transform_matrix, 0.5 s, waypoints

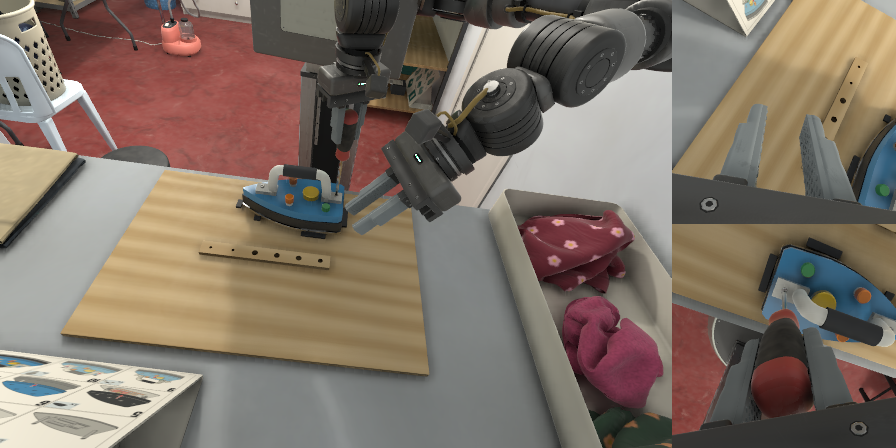R 391 90 1019, 0 0 -100, 64 -77 0, 29. L 605 141 1039, 30 -64 -71, -91 -42 0, 26. Camera 917 126 1367, -66 -3 -75, -17 98 11
right matrix: 0.766 0.642 0.003 0.391 0.642 -0.766 0.003 0.090 0.004 0.000 -1.000 1.019; gripper: 0.029
left matrix: 0.301 -0.906 0.298 0.605 -0.641 -0.423 -0.640 0.141 0.706 0.002 -0.708 1.039; gripper: 0.026

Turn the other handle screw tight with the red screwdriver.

right matrix: 0.839 -0.544 0.003 0.392 -0.544 -0.839 0.004 0.092 0.000 -0.005 -1.000 1.017; gripper: 0.000
left matrix: 0.301 -0.906 0.297 0.605 -0.641 -0.423 -0.641 0.141 0.706 0.002 -0.708 1.038
